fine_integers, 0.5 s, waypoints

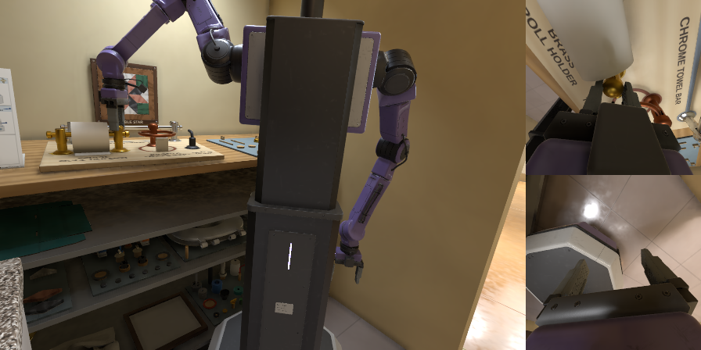R 199 -242 420, 0 0 -100, 0 -100 0, 94. L 121 615 957, 0 0 -100, 98 18 0, 37. Base. Camera -774 34 1082, 96 7 -27, 10 -99 7
19905,-24212,41970,31413,-3,-1,9400,12122,61539,95750,-20139,-24068,37,3666,0,0,0

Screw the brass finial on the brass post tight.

19893,-24227,41957,31416,-1,-1,9400,12098,61573,95864,-12020,-28994,56,5166,-3,-1,2
